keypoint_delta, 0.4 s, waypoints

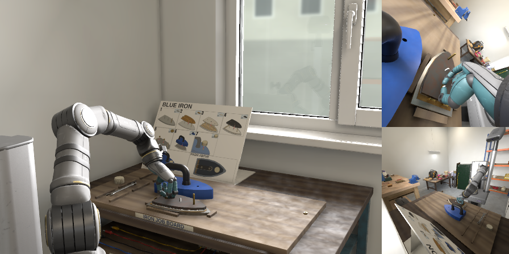R -77 460 1205, 0 100 0, 67 0 -74, 1, tips 11 28 91, 16 45 92, 6 38 53. Base. Camera 498, 0 19 98, 100 1 0

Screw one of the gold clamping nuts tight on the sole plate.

R498502500504501496498501503t507517489i503484488m500500500 B500500500
